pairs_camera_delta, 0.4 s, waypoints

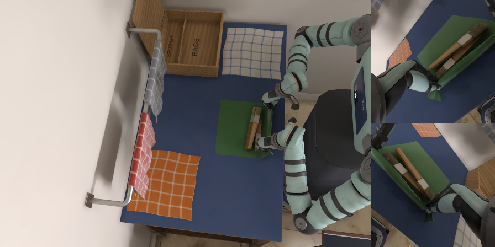R 351 -71 1418, 28 39 88, -95 0 30, 0, tips 11 35 106, 18 42 105, 2 41 106. L 321 96 1360, 27 39 88, 95 1 -30, 0, tips 12 -32 106, 19 -41 105, 3 -40 105. Base. Camera 1364, -9 -38 -92

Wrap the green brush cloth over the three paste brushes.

R: position x=-23 y=-4 z=-4 rotation rx=-1.2 ry=+9.1 rz=-3.6 thumb thumb_x=+3 thumb_y=+23 thumb_z=-9 index index_x=-2 index_y=-14 index_z=-6 middle middle_x=+2 middle_y=-8 middle_z=-4 | L: position x=-17 y=-2 z=-5 rotation rx=-1.2 ry=+9.4 rz=-3.8 thumb thumb_x=+2 thumb_y=-22 thumb_z=-9 index index_x=-3 index_y=+13 index_z=-6 middle middle_x=+1 middle_y=+4 middle_z=-2 | base forward=+0 left=+0 turn_left=+0.0
